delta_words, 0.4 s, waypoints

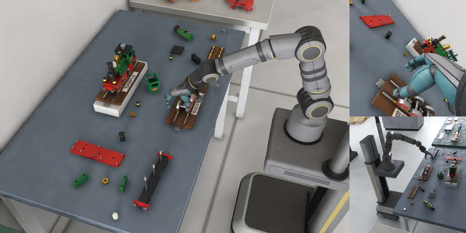R 4 948 920, 1 100 0, -95 1 33, 57, tips 13 4 105, 20 74 106, 5 74 105. Base. Camera 1061, -1 74 68, 100 1 0

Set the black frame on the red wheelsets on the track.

R left 58 up 23 near 175 cw 1 open 1t500500500i500500500m500500500 B500500500
